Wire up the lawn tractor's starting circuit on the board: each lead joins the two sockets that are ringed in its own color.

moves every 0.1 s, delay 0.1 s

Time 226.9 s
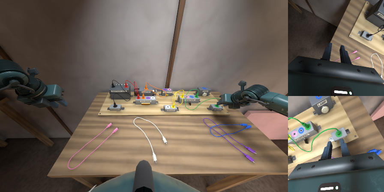C538 R619601363512583555598500479026e630546260 L403575334489590541597500526026e365537252 E500538

R454506481482493503500
R454505481482493503500
R453505481482494502500
R454505481482494501500
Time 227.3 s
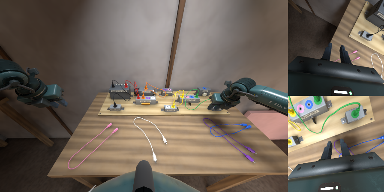C538 R600603354504595532599500489026e627547268 L403575334489590541597500526026e365537252 E500538

R455505481482494501500
R456505480482493501500e483500528
R456504481483494500500
R456503481483494500500
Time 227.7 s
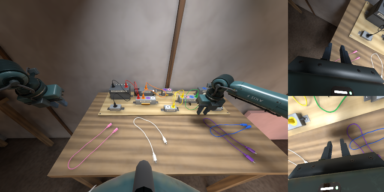C538 R582605347501599510600500497026e621548279 L403575334489590541597500526026e365537252 E500538

R456504481482494500500
R457503481482494499500
R456503481482494498500
R456503481483494498500
